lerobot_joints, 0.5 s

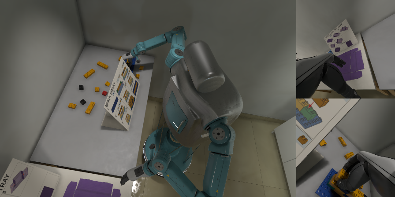R joints 109 129 -131 109 48 -30 36, 228 -607 88, -1 0 -100, 85 -52 -1, 26, tips 16 23 124, 20 64 126, 4 65 125. L joints 50 52 -42 130 41 -93 55, 463 233 243, 0 0 -100, -100 0 0, 96, tips 15 12 123, 21 -106 124, 4 -106 125. Torso joints 314. Base. Camera 573 398 1232, -29 -48 -83, -92 37 11
{"right_j1.pos": 109.4, "right_j2.pos": 128.9, "right_j3.pos": -131.5, "right_j4.pos": 109.2, "right_j5.pos": 47.6, "right_j6.pos": -30.4, "right_j7.pos": 35.6, "right_grip.pos": 28, "right_thumb_x.pos": 15.6, "right_thumb_y.pos": 23.3, "right_thumb_z.pos": 124.4, "right_index_x.pos": 20.4, "right_index_y.pos": 64.2, "right_index_z.pos": 125.9, "right_middle_x.pos": 4.1, "right_middle_y.pos": 65.1, "right_middle_z.pos": 125.2, "left_j1.pos": 50.0, "left_j2.pos": 52.2, "left_j3.pos": -42.1, "left_j4.pos": 129.8, "left_j5.pos": 41.1, "left_j6.pos": -92.7, "left_j7.pos": 55.4, "left_grip.pos": 100, "left_thumb_x.pos": 15.2, "left_thumb_y.pos": 12.0, "left_thumb_z.pos": 123.1, "left_index_x.pos": 21.2, "left_index_y.pos": -105.7, "left_index_z.pos": 124.2, "left_middle_x.pos": 4.1, "left_middle_y.pos": -106.2, "left_middle_z.pos": 125.3, "t1.pos": 313.6, "forward.pos": 0.0, "left.pos": 0.0, "turn_left.pos": 0.0}

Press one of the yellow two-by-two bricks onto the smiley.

{"right_j1.pos": 111.3, "right_j2.pos": 128.6, "right_j3.pos": -135.5, "right_j4.pos": 106.2, "right_j5.pos": 46.1, "right_j6.pos": -26.9, "right_j7.pos": 35.5, "right_grip.pos": 12, "right_thumb_x.pos": 16.8, "right_thumb_y.pos": 41.1, "right_thumb_z.pos": 119.7, "right_index_x.pos": 20.0, "right_index_y.pos": 50.8, "right_index_z.pos": 121.9, "right_middle_x.pos": 4.4, "right_middle_y.pos": 61.5, "right_middle_z.pos": 123.6, "left_j1.pos": 50.0, "left_j2.pos": 52.2, "left_j3.pos": -42.1, "left_j4.pos": 129.8, "left_j5.pos": 41.1, "left_j6.pos": -92.8, "left_j7.pos": 55.4, "left_grip.pos": 100, "left_thumb_x.pos": 15.2, "left_thumb_y.pos": 12.0, "left_thumb_z.pos": 123.1, "left_index_x.pos": 21.2, "left_index_y.pos": -105.7, "left_index_z.pos": 124.2, "left_middle_x.pos": 4.1, "left_middle_y.pos": -106.2, "left_middle_z.pos": 125.3, "t1.pos": 313.6, "forward.pos": 0.1, "left.pos": -0.3, "turn_left.pos": 0.0}
